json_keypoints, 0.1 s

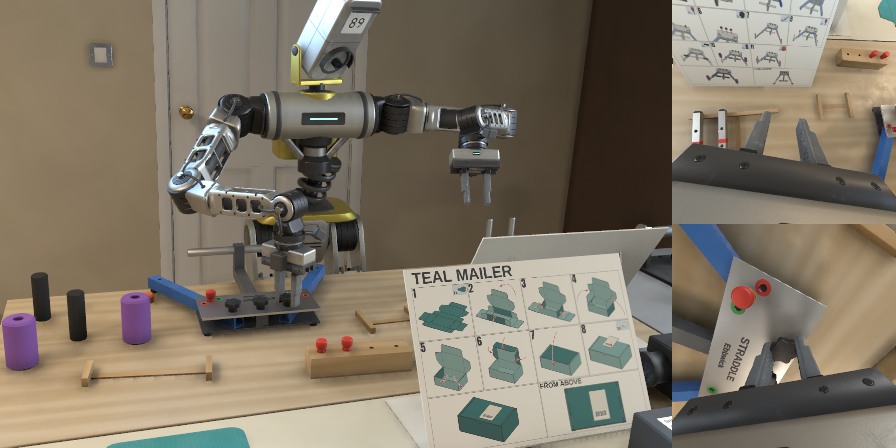R 496 -185 61, 0 0 -100, 78 63 0, 30. L 457 275 253, 57 -15 -81, -26 -97 -1, 36. Base. Camera 1925 -550 670, -91 30 -28, 30 95 4
{"right": {"points": [496.0, -185.4, 181.2, 476.5, -201.0, 61.2, 515.1, -169.9, 61.1]}, "left": {"points": [388.5, 293.0, 350.3, 449.5, 248.2, 253.0, 464.0, 302.6, 253.4]}, "base": [0.0, 0.0, 0.000]}

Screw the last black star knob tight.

{"right": {"points": [496.7, -184.7, 181.2, 475.4, -193.2, 61.2, 517.6, -176.2, 61.1]}, "left": {"points": [388.6, 293.1, 350.3, 449.6, 248.3, 253.0, 464.1, 302.6, 253.3]}}
